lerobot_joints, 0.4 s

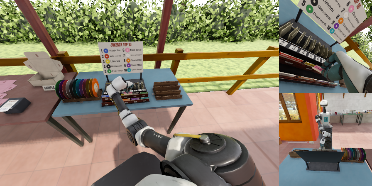R joints 39 -6 70 -37 -79 37, 618 -269 124, -2 -15 -99, 77 -63 8, 0, tips 15 40 124, 24 51 126, 6 53 125, -10 43 56, -22 42 50. Torso joints 355. Base. Head -32 43. Camera 78 -46 680, 60 -38 -70, -52 -85 2
{"j1.pos": 38.6, "j2.pos": -6.4, "j3.pos": 69.9, "j4.pos": -37.5, "j5.pos": -78.8, "j6.pos": 37.5, "grip.pos": 0, "thumb_x.pos": 14.9, "thumb_y.pos": 39.8, "thumb_z.pos": 124.1, "index_x.pos": 24.1, "index_y.pos": 51.4, "index_z.pos": 125.6, "middle_x.pos": 6.2, "middle_y.pos": 52.9, "middle_z.pos": 125.3, "ring_x.pos": -10.0, "ring_y.pos": 42.9, "ring_z.pos": 55.7, "little_x.pos": -22.0, "little_y.pos": 42.1, "little_z.pos": 50.5, "t1.pos": 355.4, "forward.pos": 0.0, "left.pos": 0.0, "turn_left.pos": 0.0, "pan.pos": -31.5, "tilt.pos": 43.0}

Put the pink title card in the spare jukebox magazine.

{"j1.pos": 38.7, "j2.pos": -6.5, "j3.pos": 69.7, "j4.pos": -37.6, "j5.pos": -78.8, "j6.pos": 37.6, "grip.pos": 0, "thumb_x.pos": 17.5, "thumb_y.pos": 51.0, "thumb_z.pos": 120.1, "index_x.pos": 22.4, "index_y.pos": 45.3, "index_z.pos": 123.5, "middle_x.pos": 5.6, "middle_y.pos": 47.0, "middle_z.pos": 122.3, "ring_x.pos": -10.2, "ring_y.pos": 43.1, "ring_z.pos": 55.6, "little_x.pos": -21.6, "little_y.pos": 42.1, "little_z.pos": 50.4, "t1.pos": 355.4, "forward.pos": 0.9, "left.pos": 0.0, "turn_left.pos": 2.7, "pan.pos": -31.5, "tilt.pos": 43.0}
